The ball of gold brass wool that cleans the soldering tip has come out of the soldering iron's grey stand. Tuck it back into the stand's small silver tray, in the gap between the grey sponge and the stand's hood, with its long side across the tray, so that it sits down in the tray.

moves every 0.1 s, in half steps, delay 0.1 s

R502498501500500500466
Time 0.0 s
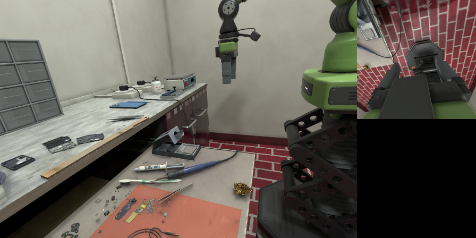C519 R541524419500600500541500591094e584416408

R498502484500506500500
R494508458500518500500
R490514430500532502500
R485520409500542502500
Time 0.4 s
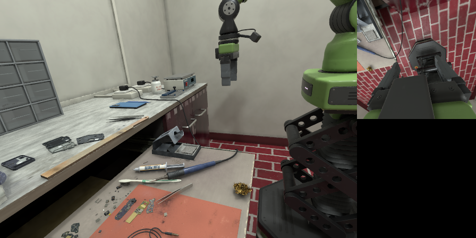C519 R540525413500600500550500587088e582417407

R481524400500550502500
R480526396500552502500
R482526397500552502500
R482526397500552502500
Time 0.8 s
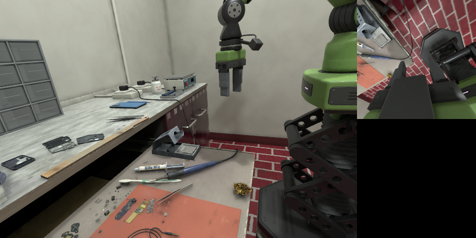C519 R536531392500600501577500564060e577420399

R482526397500554502500
R482528397502554501500
R482530397502552501500
R482532397500552502500
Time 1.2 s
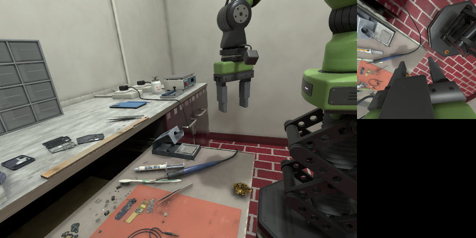C519 R531537370500600503596499529060e570428388

R483534401500552502500
R483536401500552502500
R483538403500552502500
R483544403502552501500
